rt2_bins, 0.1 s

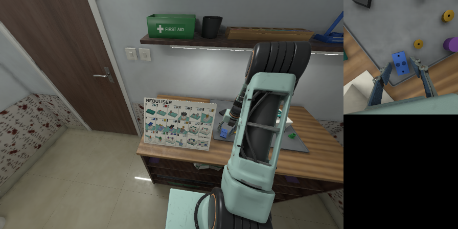R 510 -155 31, 6 -2 -100, -34 -94 0, 61. Base. Camera 0 146 682, 69 9 -72, 13 -99 0

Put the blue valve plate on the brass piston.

0 128 128 128 128 128 128 211 128 128 128
